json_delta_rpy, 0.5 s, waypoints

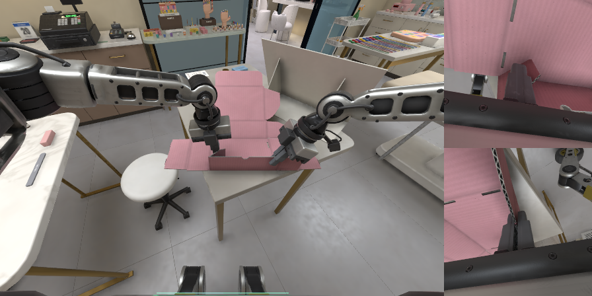R 400 -158 56, 0 40 -92, -100 -1 0, 3. L 441 19 52, 0 -13 -99, 2 -99 13, 0. Base. Head 0 49. Camera 118 0 435, 66 0 -75, 0 -100 0

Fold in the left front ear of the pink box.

{"right": {"position": {"x": -0.1, "y": 0.1, "z": -1.1}, "rotation": {"roll": 0.3, "pitch": 0.0, "yaw": 0.3}, "grip": 0.00}, "left": {"position": {"x": -30.0, "y": -30.0, "z": 0.0}, "rotation": {"roll": -0.1, "pitch": -0.2, "yaw": -0.7}}, "base": {"forward": 0.2, "left": 0.0, "turn_left": 0.0}}
